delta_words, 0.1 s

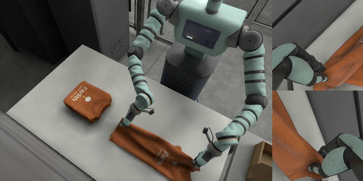R -52 937 377, -38 91 15, -53 -8 -85, 0, tips 13 31 104, 18 40 105, 4 40 105. L 292 920 178, -17 98 2, 64 10 77, 0, tips 12 -30 105, 18 -41 105, 2 -43 107. Base. Camera 1028, 2 85 53, 100 -2 0

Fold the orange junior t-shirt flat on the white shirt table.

R right 6 down 9 away 9 tipnear 1 tipleft 1 open 1t506538477i495474483m501487492 L right 6 down 11 away 10 tipnear 2 tipleft 1t507458474i496526484m503516490 B500500500
